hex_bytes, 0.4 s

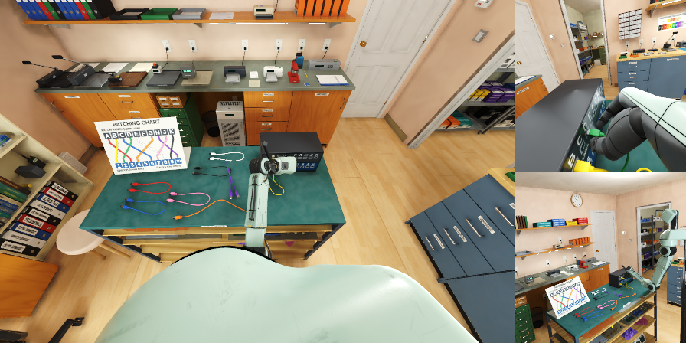R 144 681 599, 4 73 68, 100 0 -6, 8, tips 19 37 149, 21 75 150, 8 52 89, -13 48 79. Base. Head -31 52. Camera 1676, 0 79 62, 100 0 0

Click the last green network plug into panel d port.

7F78068007F07F3800F6A7F88358008017D5801800800800800800800800800800800800
